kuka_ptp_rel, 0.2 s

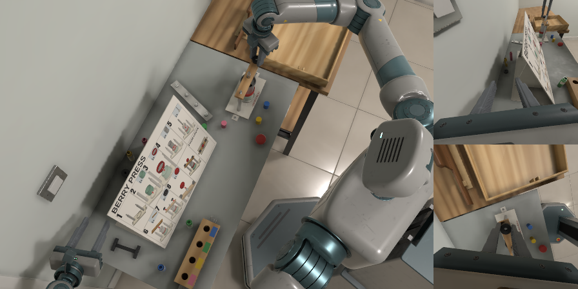R joints 71 45 -65 104 -101 103 155, 602 -274 162, 0 0 -100, -98 19 0, 29. L joints 14 70 -5 87 -62 71 -65, 586 504 197, 43 -70 -57, -85 -53 0, 53. Torso joints 749. Base. Camera 176 431 1434, 23 -27 -93, -75 -66 0

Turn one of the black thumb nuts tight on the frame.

R: GRIP(0.2)
